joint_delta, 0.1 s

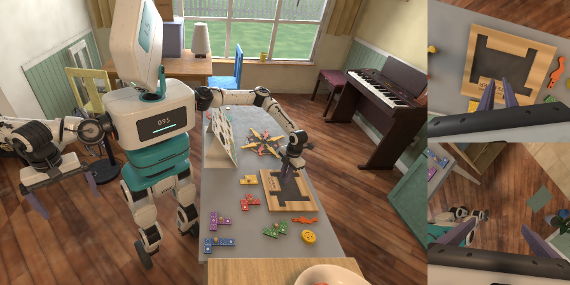R joints 39 114 -12 134 124 -97 35, 240 -370 320, 0 0 -100, 0 -100 0, 128. L joints 65 76 -75 90 84 -80 91, 428 488 74, 0 0 -100, 98 -21 0, 21. Torso joints 398. Base. Camera 833 -285 917, -62 48 -62, 59 81 3

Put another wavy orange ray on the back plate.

R499500502499501498500500 L556395468410486481435500 T499 B500500500
